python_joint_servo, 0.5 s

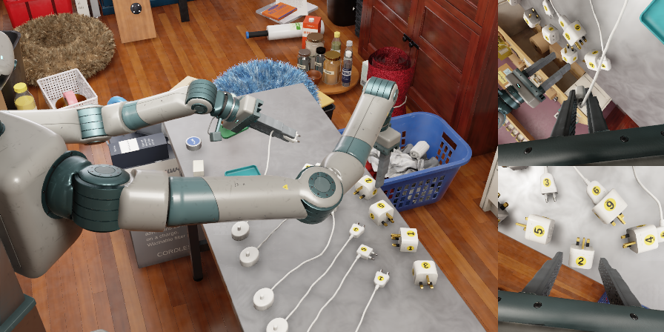R joints 68 53 -49 60 67 -102 24, 671 -600 70, 0 1 -100, 40 91 1, 68. L joints 61 -13 -63 81 35 -59 80, 640 -382 156, 43 -74 -52, 20 64 -74, 16. Torso joints 641. Camera -546 -887 1151, 67 35 -65, 45 -89 -2
right.servo_j([1.187, 0.928, -0.858, 1.052, 1.172, -1.784, 0.414])
right.gripper.move(0.068)
left.servo_j([1.066, -0.228, -1.093, 1.411, 0.603, -1.023, 1.403])
left.gripper.move(0.016)
torso.move(0.641)

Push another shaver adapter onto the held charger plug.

right.servo_j([1.132, 0.917, -0.859, 1.040, 1.159, -1.727, 0.410])
left.gripper.move(0.000)
